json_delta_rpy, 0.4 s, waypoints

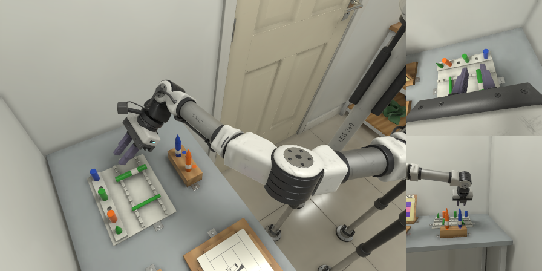R 665 -601 127, 70 -21 -68, -29 -96 0, 28. Base. Camera 865 -164 739, -51 -39 -76, -65 76 5

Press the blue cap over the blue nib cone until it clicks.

{"arm": {"position": {"x": 66.4, "y": -64.5, "z": -35.7}, "rotation": {"roll": -0.5, "pitch": -0.5, "yaw": -0.5}}, "base": {"forward": -0.1, "left": 0.0, "turn_left": 0.0}}
